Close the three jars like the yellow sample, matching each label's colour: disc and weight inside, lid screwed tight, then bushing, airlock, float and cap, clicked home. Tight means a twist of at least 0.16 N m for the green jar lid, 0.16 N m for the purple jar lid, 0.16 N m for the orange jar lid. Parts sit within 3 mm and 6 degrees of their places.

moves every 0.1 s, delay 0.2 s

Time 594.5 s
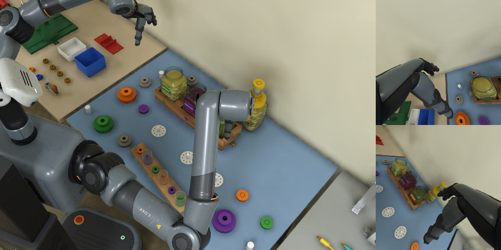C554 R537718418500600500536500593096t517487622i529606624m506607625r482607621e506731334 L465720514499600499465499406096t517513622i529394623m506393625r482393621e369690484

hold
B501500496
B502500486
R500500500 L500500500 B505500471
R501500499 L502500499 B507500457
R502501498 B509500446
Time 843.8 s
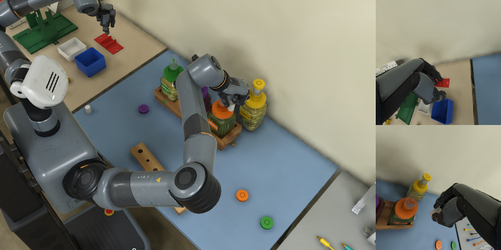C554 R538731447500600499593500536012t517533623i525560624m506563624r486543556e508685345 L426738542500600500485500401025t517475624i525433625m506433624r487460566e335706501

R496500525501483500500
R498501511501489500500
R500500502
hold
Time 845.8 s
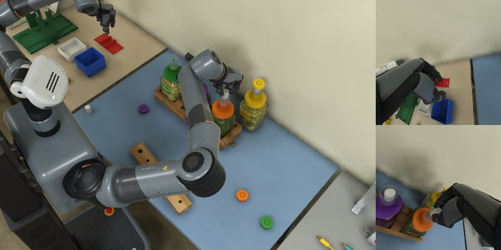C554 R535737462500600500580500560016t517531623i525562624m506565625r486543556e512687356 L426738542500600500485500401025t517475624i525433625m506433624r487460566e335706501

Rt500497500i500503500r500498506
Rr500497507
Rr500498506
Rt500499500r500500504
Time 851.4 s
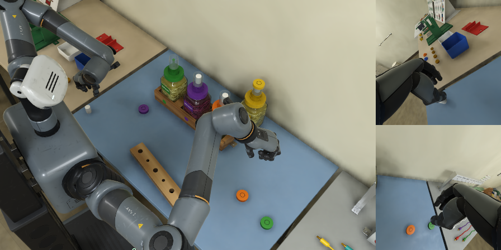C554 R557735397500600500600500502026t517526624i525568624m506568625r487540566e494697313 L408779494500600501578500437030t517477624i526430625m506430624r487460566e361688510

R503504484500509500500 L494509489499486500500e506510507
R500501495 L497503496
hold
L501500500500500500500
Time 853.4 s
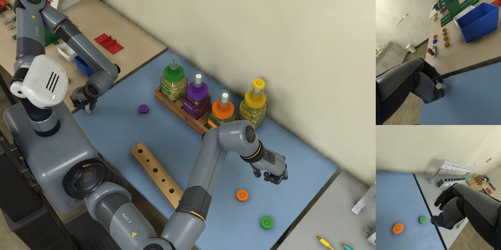C554 R560738383500600500599500485026t517526624i525568624m506568625r487540566e490700308 L404792487500600500592500460013t517468623i525439624m506438624r487460565e371695516

L507481501500509499500r500500497e498484493
L515473503500514500500m500504499r500500497e506470488
L518474503500514500500t501493499r500500497e506475489
L514482502500510500500t501492498e500492495
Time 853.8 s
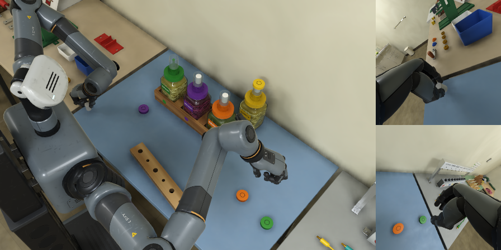C554 R560738384500600500599500485026t517526624i525568624m506568625r487540566e490700308 L406785488501600500587499451013t517468623i525439625m506438624r487460561e369689513

L507491502500505500500m500504498r500499498e499501500
L502497502i500504499e500502500
Le500501500
Li500505499r500499499
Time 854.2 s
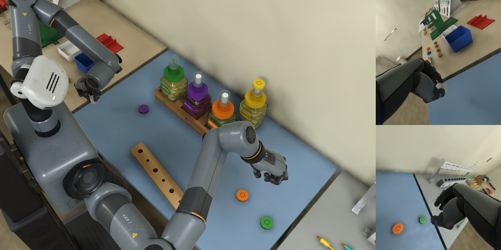C554 R561738383499600500599501485026t517526624i525568624m506568625r487540566e490700308 L411779489500600500581500441013t517468623i525439625m506438625r487459558e368687512

Lt501491498
L505497501500505500500r500499499
L512494502500512500500m500505498
L522487504501516500500
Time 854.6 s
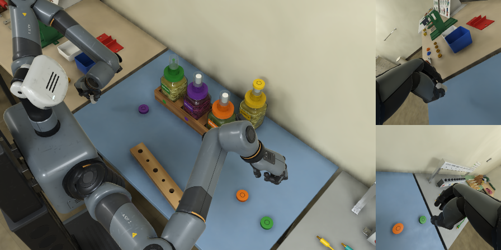C554 R561738383500600500599500485026t517526624i525568624m506568625r487540566e490700308 L411779489500600500581500441013t517468623i525439625m506438624r487458557e368687512

L531479506501517500500t501490497
L536473507500518500500
L538470507500518500500
L538468507500518500500
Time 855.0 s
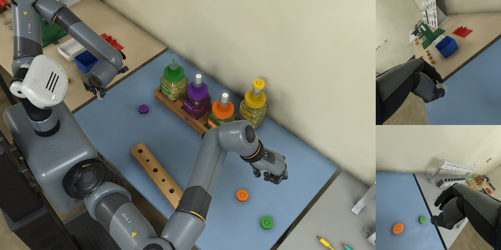C554 R561738383500600500599500485026t517526624i525568624m506568625r487540566e490700308 L422771491500600500563500423013t517468623i525439625m506438624r486457556e373682510

L537466507500518499500e504487491
L537466507500517499500
L537466507500517500500
L537466507500518500500
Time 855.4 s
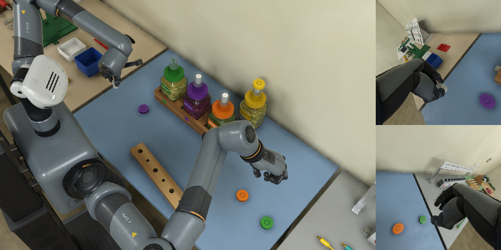C554 R561738383500600500599500485026t517526624i525568624m506568625r487540566e490700308 L437759494500600500543500410013t517468623i525439625m506438624r486457556e375678508

L538467508501518499500
L538468508501518499500
L539470507500518500500e511491494
L542473508500517500500e514492494
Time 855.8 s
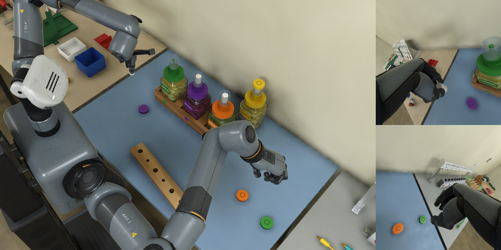C554 R560738383500600500599500485026t517526624i525568624m506568625r487540566e490700308 L456742498500600500514500401013t517468623i525439625m506438624r486457556e380673505

L544476508500517499500e518495495
L545483509500518499500e519498497
L544490509501518499500
L537496508501518499500
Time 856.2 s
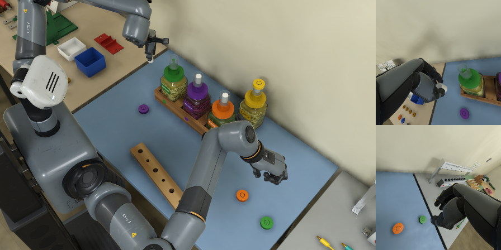C554 R560738383500600500599500485026t517526624i525568624m506568625r487540566e490700308 L472732500499600500491499400013t517468623i525439625m506438624r486457556e385671503

L527501506500518499500
L515503503500513499500
L505502501
hold
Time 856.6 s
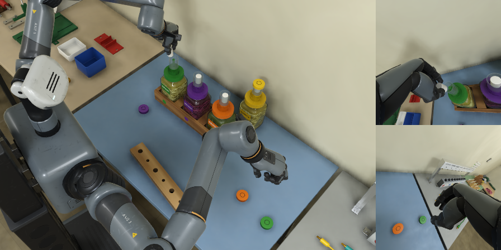C554 R561738383500600500599500485026t517526624i525568624m506568625r487540566e490700308 L489729504500600500464500407013t517468623i525439625m506438624r486457556e392672503

L500501500
hold
hold
hold
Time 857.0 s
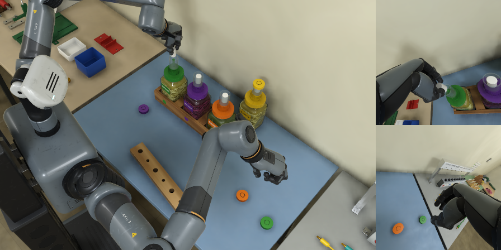C554 R560738383500600500599500485026t517526624i525568624m506568625r487540566e490700308 L490730504500600500460500408013t517468623i525439625m506438624r486457556e393673504

L499500500
L499500500
Lt500491497i500506498
hold
hold
